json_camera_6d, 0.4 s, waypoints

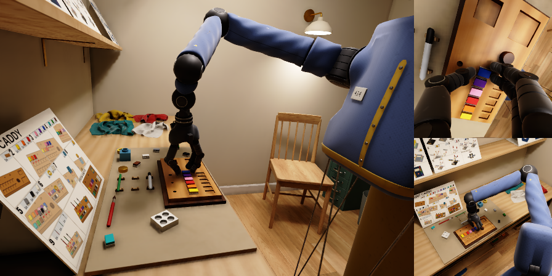R -84 110 886, -3 90 43, 84 -21 51, 29, tips 0 -26 176, 15 24 178, -15 27 179. Base. Camera 1237, 8 -95 -30
{"arm": {"position": [-0.084, 0.110, 0.886], "rotation": [-0.547, -0.374, 0.749, 0.837, -0.210, 0.506], "gripper": 0.029, "thumb": [0.000, -0.026, 0.176], "index": [0.015, 0.024, 0.178], "middle": [-0.015, 0.027, 0.179]}, "base": [0.000, 0.000, 0.000]}

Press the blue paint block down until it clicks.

{"arm": {"position": [-0.072, 0.095, 0.887], "rotation": [-0.547, -0.374, 0.749, 0.837, -0.211, 0.506], "gripper": 0.033, "thumb": [0.000, -0.029, 0.177], "index": [0.015, 0.027, 0.178], "middle": [-0.015, 0.027, 0.179]}, "base": [0.000, 0.000, 0.000]}
